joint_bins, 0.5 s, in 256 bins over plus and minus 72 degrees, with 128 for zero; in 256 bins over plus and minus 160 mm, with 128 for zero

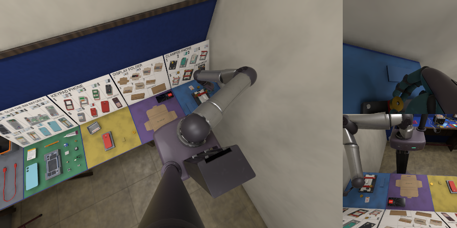R joints 69 90 47 83 68 -78 -34, 394 -386 56, -2 -3 -100, -50 -86 4, 19, tips 15 30 124, 24 64 125, 6 64 125, -10 40 65, -21 39 59. Torso joints 881. Base. Camera -7 129 939, 33 -14 -93, -39 -92 0

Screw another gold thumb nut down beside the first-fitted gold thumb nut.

128 128 128 128 128 128 128 4 129 140 122 127 120 125 128 121 125 128 128 125 129 129 125 128 128 128 128
